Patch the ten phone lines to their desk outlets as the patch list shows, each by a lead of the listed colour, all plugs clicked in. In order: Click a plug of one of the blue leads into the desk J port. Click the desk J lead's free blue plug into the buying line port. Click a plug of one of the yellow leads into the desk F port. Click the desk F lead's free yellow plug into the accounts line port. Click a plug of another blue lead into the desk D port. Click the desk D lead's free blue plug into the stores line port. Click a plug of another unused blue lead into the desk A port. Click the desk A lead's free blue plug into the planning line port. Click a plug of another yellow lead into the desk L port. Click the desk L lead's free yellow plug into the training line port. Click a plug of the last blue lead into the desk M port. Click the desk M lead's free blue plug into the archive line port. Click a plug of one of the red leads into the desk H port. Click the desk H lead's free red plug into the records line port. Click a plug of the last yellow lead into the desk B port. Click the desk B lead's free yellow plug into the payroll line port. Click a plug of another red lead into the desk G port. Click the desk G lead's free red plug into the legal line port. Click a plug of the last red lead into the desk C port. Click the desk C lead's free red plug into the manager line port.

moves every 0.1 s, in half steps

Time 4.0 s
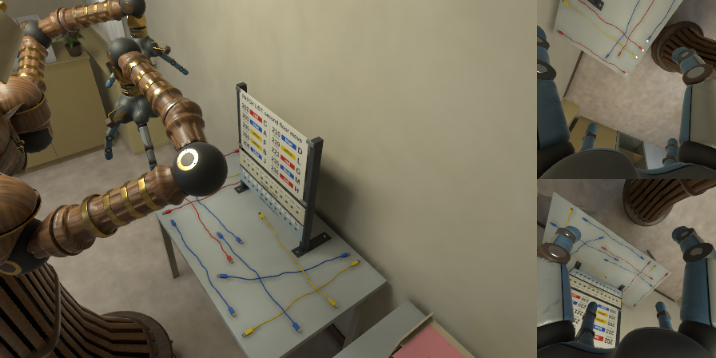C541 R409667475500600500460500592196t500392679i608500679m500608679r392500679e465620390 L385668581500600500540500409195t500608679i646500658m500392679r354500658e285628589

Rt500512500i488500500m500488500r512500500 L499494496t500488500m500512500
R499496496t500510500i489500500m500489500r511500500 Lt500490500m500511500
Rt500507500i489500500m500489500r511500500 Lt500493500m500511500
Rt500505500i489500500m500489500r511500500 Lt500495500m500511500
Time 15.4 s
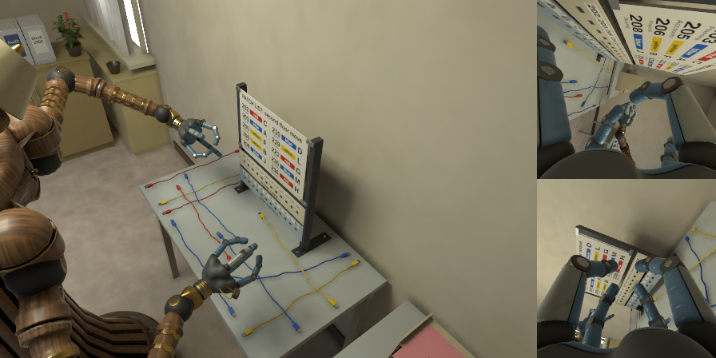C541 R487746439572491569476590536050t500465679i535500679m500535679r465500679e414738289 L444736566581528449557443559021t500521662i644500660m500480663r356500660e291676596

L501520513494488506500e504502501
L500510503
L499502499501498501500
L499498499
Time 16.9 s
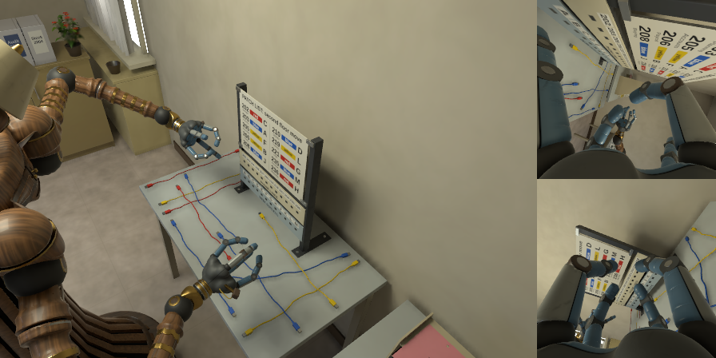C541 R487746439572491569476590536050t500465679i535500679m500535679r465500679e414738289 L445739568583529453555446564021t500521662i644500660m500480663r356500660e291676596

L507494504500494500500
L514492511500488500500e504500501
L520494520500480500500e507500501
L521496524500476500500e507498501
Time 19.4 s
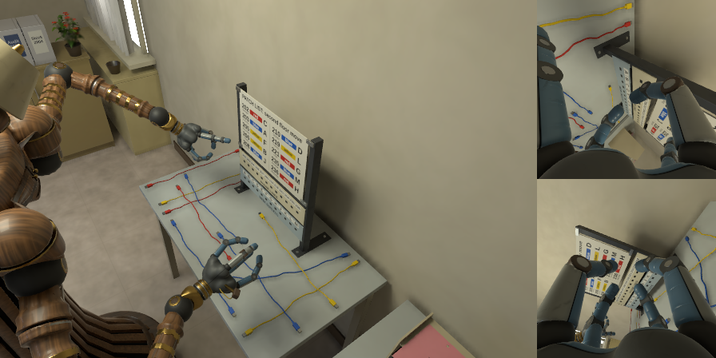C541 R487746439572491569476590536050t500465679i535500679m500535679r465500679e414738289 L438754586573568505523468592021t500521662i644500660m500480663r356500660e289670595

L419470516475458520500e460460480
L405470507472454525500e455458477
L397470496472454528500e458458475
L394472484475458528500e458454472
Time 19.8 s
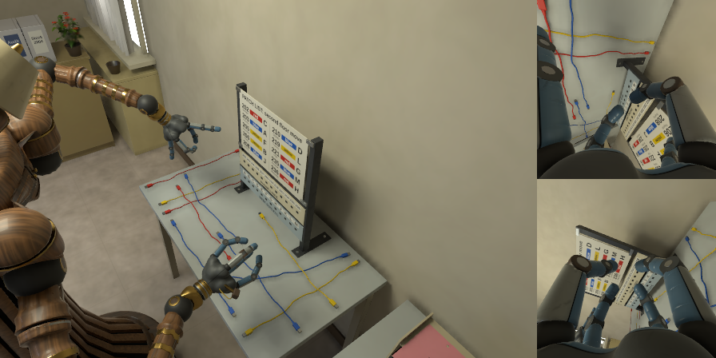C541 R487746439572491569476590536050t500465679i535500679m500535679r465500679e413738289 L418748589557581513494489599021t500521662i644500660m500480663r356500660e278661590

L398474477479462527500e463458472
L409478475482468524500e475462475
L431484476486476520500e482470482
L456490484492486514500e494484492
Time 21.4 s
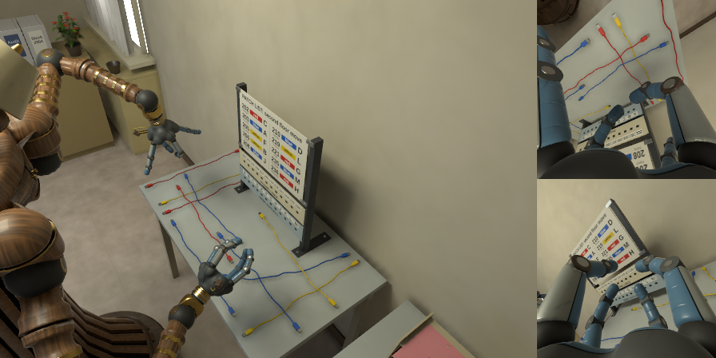C541 R478751446561470573534594511050t500465679i535500679m500535679r465500679e412749296 L402744565518598513424506565021t500521662i644500660m500480663r356500660e294655592

R462516527458506458500 L528500424483442514500e609484513
R462516524453504465500 L528500426482442513500e603486504
R465512521453500473500 L524500434483448511500e583506507
R470510518458500480500 L521500445487458510500e568540514
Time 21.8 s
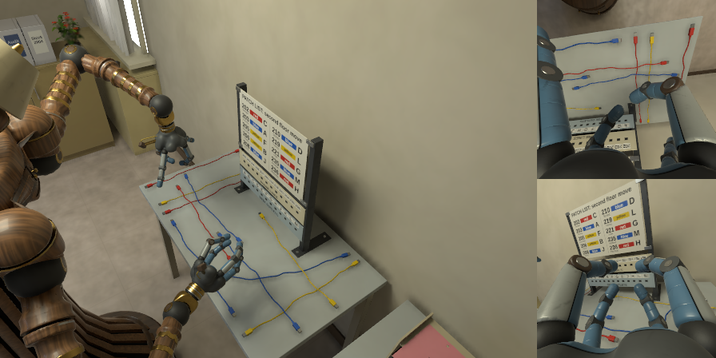C541 R470755452556480580558579479050t500465679i535500679m500535679r465500679e414747296 L408745549504600505403503525021t500521662i644500660m500480663r356500660e315653594

R477506514467498487500 L513500462492470506500e545540511
R486502508480498494500 L507500479494482503500
R493498504490500499500 L503498489496492501500
R497498500497500500500
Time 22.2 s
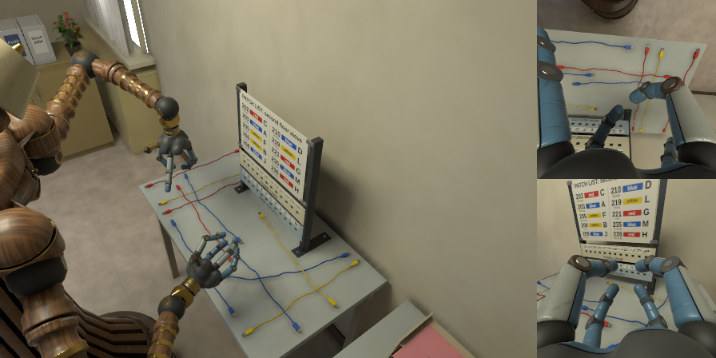C541 R467757455555491583562571466050t500465679i535500679m500535679r465500679e421739295 L410745543500600501400500509021t500521662i644500660m500480663r356500660e321657595

hold
hold
L497500500
hold
L497500500
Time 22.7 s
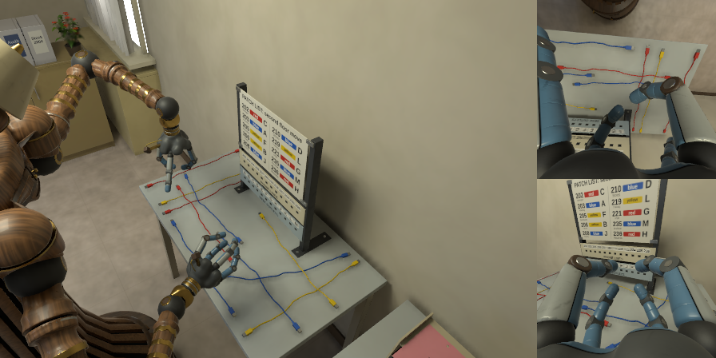C541 R467757455555491583562571466050t500465679i535500679m500535679r465500679e421739295 L410745543500600500400500510021t500521662i644500660m500480663r356500660e321658595

L497500500
L497500500
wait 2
R490500510501498499500 L504502496499508501500
R480502523504494499500 L514508492497516503500
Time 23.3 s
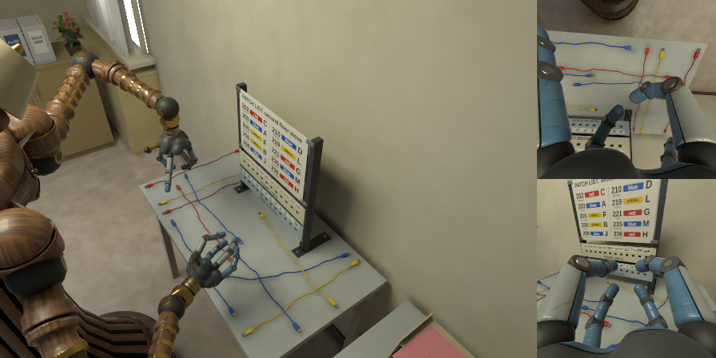C541 R467757456554491583563571467050t500465679i535500679m500535679r465500679e421740296 L410745543500600500401500512021t500521662i644500660m500480663r356500660e322659595

R466504542508486497500 L528516486496528507500
R455504562513480493500 L541520482493542507500
R442508581516476493500e516560561 L554526475490554507500e581540499
R434508589517474492500e534550576 L559532472489560508500e592544493
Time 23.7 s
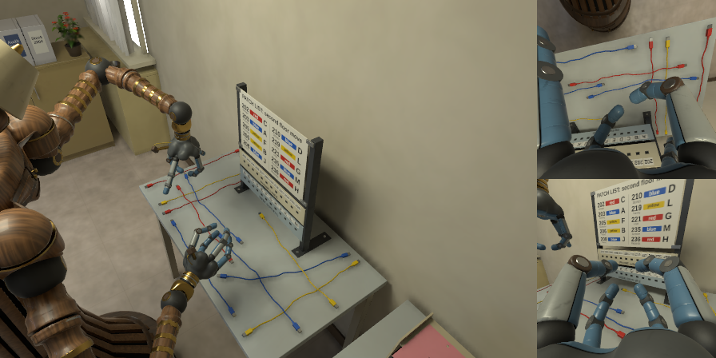C541 R457758470542481589569570482050t500465679i535500679m500535679r465500679e422751305 L419750539493600495409496542021t500521662i644500660m500480663r356500660e335666595

R436506583516476493500e544536578 L564534470486564508500e593552489
R445506572514478494500 L564532470483564506500e591552483
R462502549510484496500 L562532469483564503500
R476500527506490497500 L561532470483564500500
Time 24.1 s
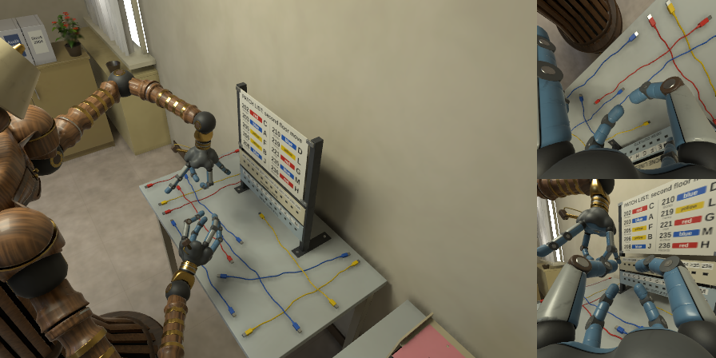C541 R446759486527470592573568500050t500465679i535500679m500535679r465500679e431757320 L433758532483598488441499580021t500521662i644500660m500480663r356500660e355677592

R487500510 L561532467486564497500e575548473
R494500503 L564532467487562493500e574540469
R499498499 L562532469489562489500e565538469
L561532470490564487500e558536467
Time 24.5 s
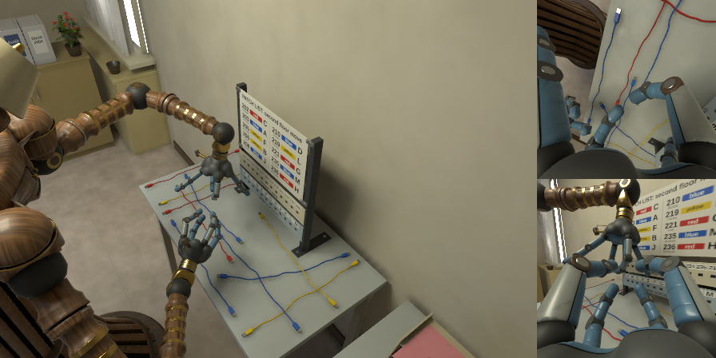C541 R444759488525469592574567502050t500465679i535500679m500535679r465500679e432757322 L447765525480597486486511598021t500521662i644500660m500480663r356500660e370687585

L559534469494564483500e555532467
L561532467497562480500e554524466
Re506496503 L561532467500564480500e548524466
L561532470501564479500e545524466
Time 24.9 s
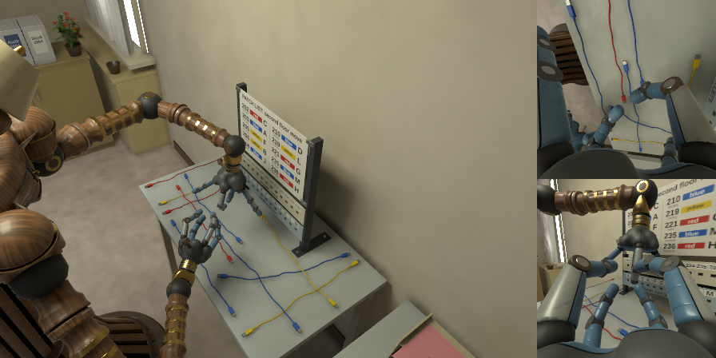C541 R444759488525469592574568502050t500465679i535500679m500535679r465500679e432758321 L459772519484598490530514594021t500521662i644500660m500480663r356500660e382693577

L557542472503560480500e542522466
L551554475504554482500e537524469
L540560480506540483500e523528477
Re503498503 L523568489507526484500e514532483
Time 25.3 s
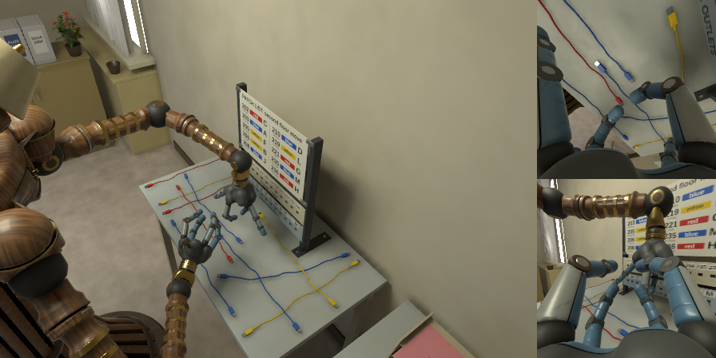C541 R445759488525469592574568502050t500465679i535500679m500535679r465500679e433757322 L473785512494600497571506570021t500521662i644500660m500480663r356500660e390698570

L508572494506514489500e508534489
L501574499504506493500
L500572500
L499568501
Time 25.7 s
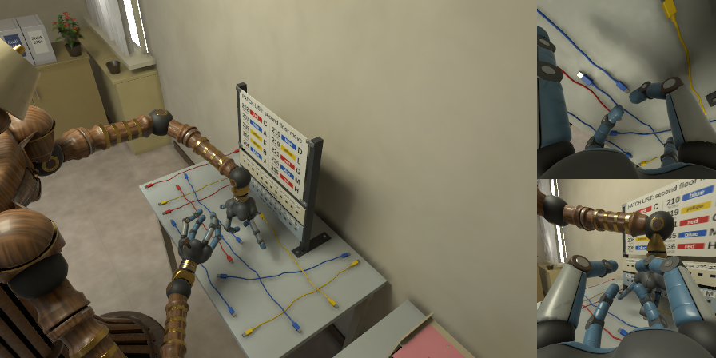C541 R444759488525469592574567502050t500465679i535500679m500535679r465500679e433758322 L474802511499600500576501565021t500521662i644500660m500480663r356500660e391707568

L497554500
L497534500
L497514500e501506496
Le503498497
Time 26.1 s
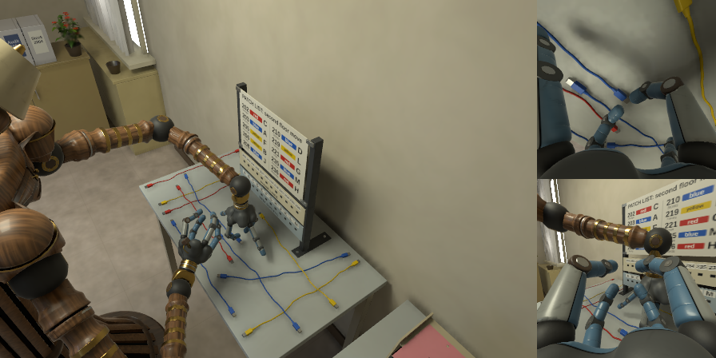C541 R445759488525469592574567502050t500465679i535500679m500535679r465500679e433757322 L474810512499600500576500565021t500521662i644500660m500480663r356500660e391712567

hold
hold
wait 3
R496498501 L500496500
hold
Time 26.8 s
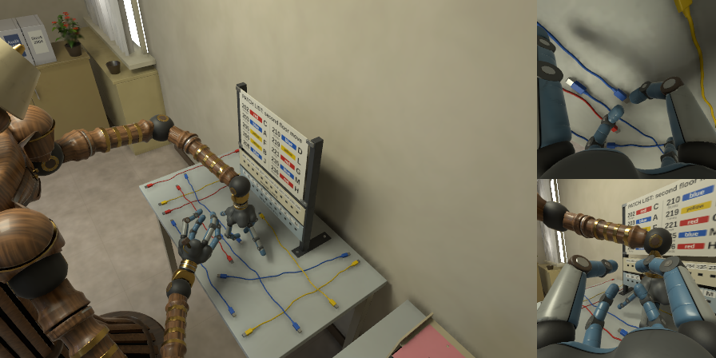C541 R444759488525469592574567502050t500465679i535500679m500535679r465500679e433757322 L474810511500600500576500565021t500521662i644500660m500480663r356500660e391711567

hold
hold
R504500493 L493510496499500499500
R510498484 L487522493
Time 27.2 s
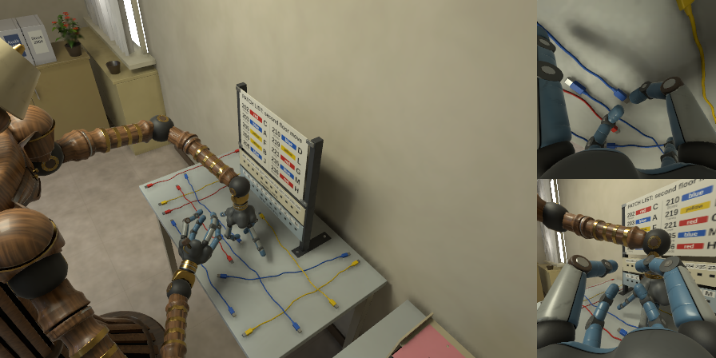C541 R445759487525469592574567502050t500465679i535500679m500535679r465500679e433757321 L474812511500600500576500565021t500521662i644500660m500480663r356500660e391712567

R518498473 L486530492
R524498465501498499500 L489530492
R521498470 L492524494
R513498482 L494518497
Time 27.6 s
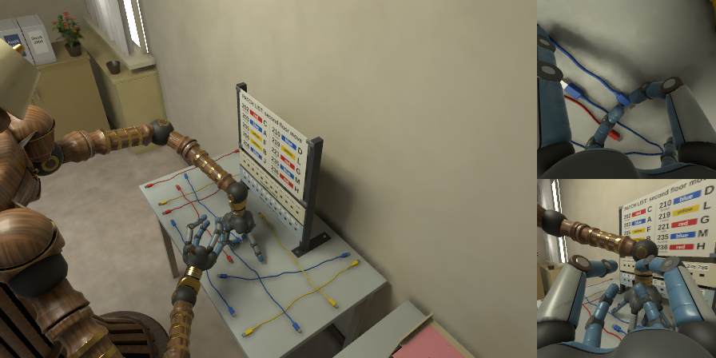C541 R450759480524469592574567503050t500465679i535500679m500535679r465500679e435750316 L472818509500600500576500565021t500521662i644500660m500480663r356500660e390716566

R504498493 L497516500
R499498499 L499512501t500498500i502500498m500503500r498500498
L499506501t500496500m500505500
Lt500496500i502500498
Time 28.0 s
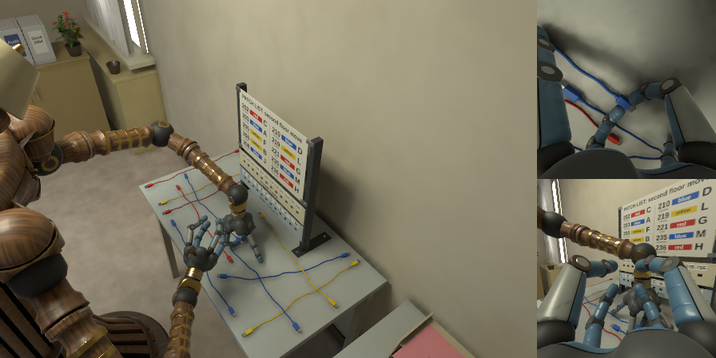C541 R450759479524469592574567503050t500465679i535500679m500535679r465500679e435749316 L472820509500600500576500565016t500518662i644500659m500483662r357500661e390717565

Lt500496501m500504501
Lt500500501m500501500
Lt500497498i500501500m500506496r498500498
Lt500493495i496500503m500512492r502500502
Lt500490493i492500506m500515489r506500505
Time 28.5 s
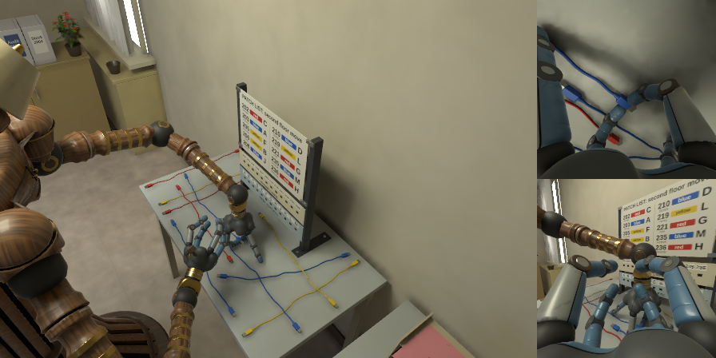C541 R450759479524469592574567503050t500465679i535500679m500535679r465500679e435749316 L472820509499600501576500565010t500516662i644500660m500486662r359500662e390717565

Lt500491494i490500508m500514490r508500506
L497504500497500497500i489500509r510500507
L497502500i489500509r509500507
L497496500
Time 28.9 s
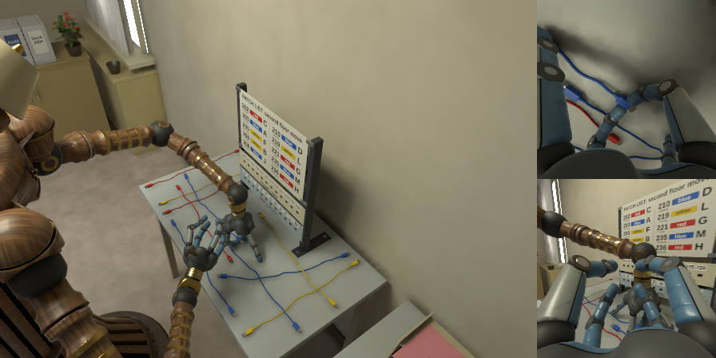C541 R450759479524469592574567503050t500465679i535500679m500535679r465500679e435749316 L472819510499600501576500565009t500515662i641500662m500486662r362500664e390717565

L499484499i489500508r508500506e499490504
L497468500e497480508
L496450501e497474511
L493424504i494500504r502500501e496462516
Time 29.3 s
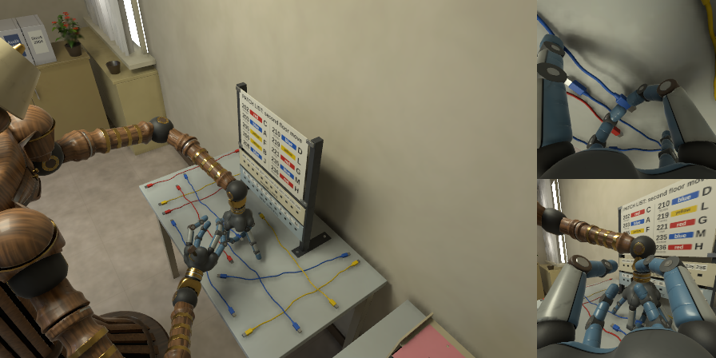C541 R450759480524469592574567503050t500465679i535500679m500535679r465500679e435749316 L472813509500600500576500565009t500515662i630500670m500486662r369500670e390713567

R497498500 L492402506500496500500e493452518
L489392508499484501500i496500503r502500501e489452520
L487394510496472504500i499500501r504500502e487456518
L489410511493454510500i501500499r505500503e490464513
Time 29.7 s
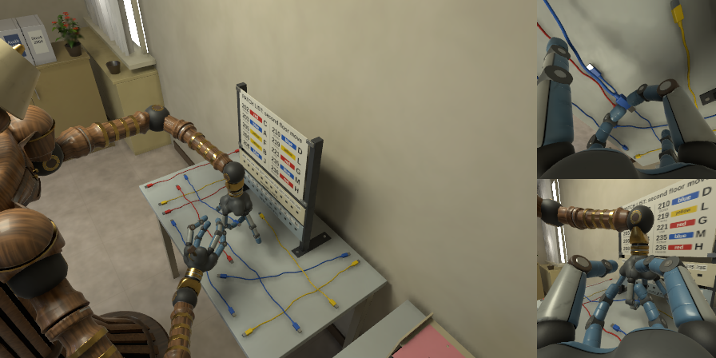C541 R450759479524469592574567503050t500465679i535500679m500535679r465500679e435749316 L470791511500600499568501574009t500515662i626500673m500486662r373500672e386702573

L489430511492440514500i503500498r505500503e499476504
L489448511492434520500e504486499
L490458510493434524500e508488494
L492462511499436524500
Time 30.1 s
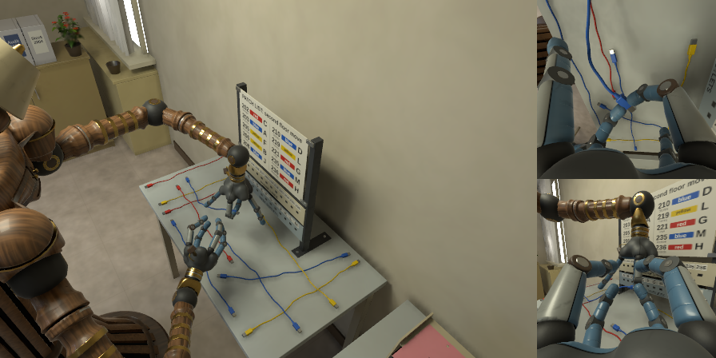C541 R450759480524469592574567503050t500465679i535500679m500535679r465500679e435749316 L467778513489599491525512596009t500515662i626500673m500486662r377500675e386697574

L490462510504436524500
L489464508508436520500
L487464507514438514500e508470494
L487462507523438506500e504454499
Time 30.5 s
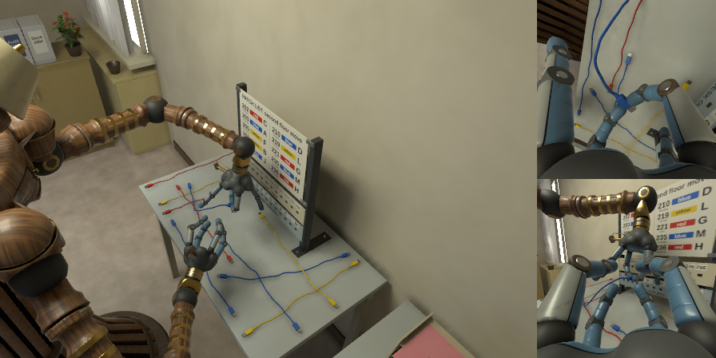C541 R450759480524469592574567503050t500465679i535500679m500535679r465500679e435749316 L465770515481598490475505597009t500515662i627500672m500486662r378500675e387692573

L487462507528438497500e499452501
L486464506531438489500e494448503
L486462506534438483500e493440501
L486464506534436477500e492438500
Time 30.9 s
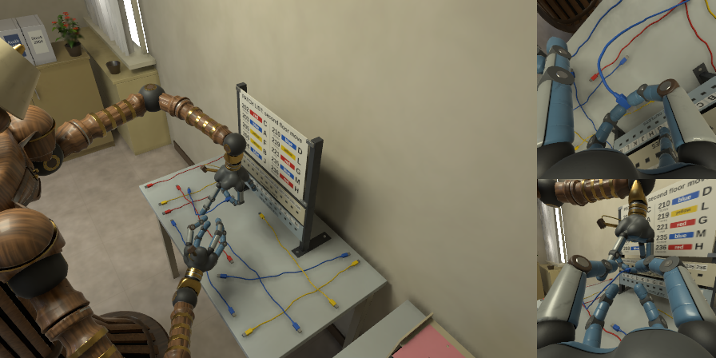C541 R450759480524469592574567503050t500465679i535500679m500535679r465500679e435749316 L463763517490599506432489573009t500515662i627500672m500486662r378500675e386679574

L486464506531436472500
L486470503525444472500
L489474503521454476500
L492482503516468482500
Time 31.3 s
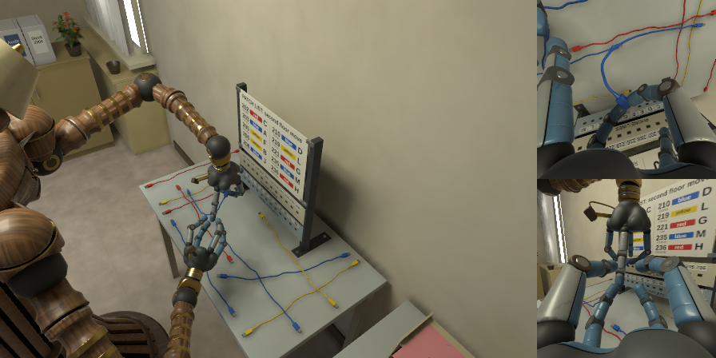C541 R450759479524469592574567503050t500465679i535500679m500535679r465500679e435749316 L461757519504597523408494539009t500515662i627500672m500486662r378500675e384669573

L496488501508482486500
L496494501503492494500e501490496
hold
L497498500500500500500
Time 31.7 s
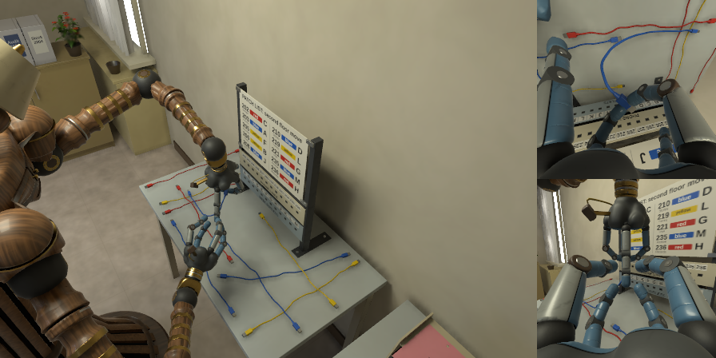C541 R450759480524469592574567503050t500465679i535500679m500535679r465500679e435749316 L461754520508595529404500527009t500515662i627500672m500486662r378500675e384666572

hold
hold
hold
hold
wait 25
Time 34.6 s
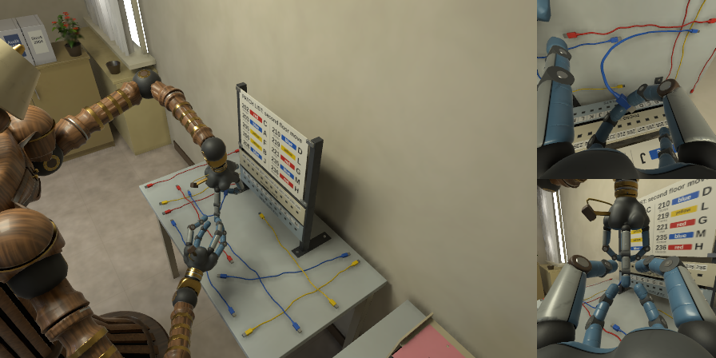C541 R450759480524469592574567503050t500465679i535500679m500535679r465500679e435749316 L461755520508595529404500527009t500515662i627500672m500486662r378500675e384666572

hold
hold
hold
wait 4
R497498503t500501500i499500500m500499500r501500500
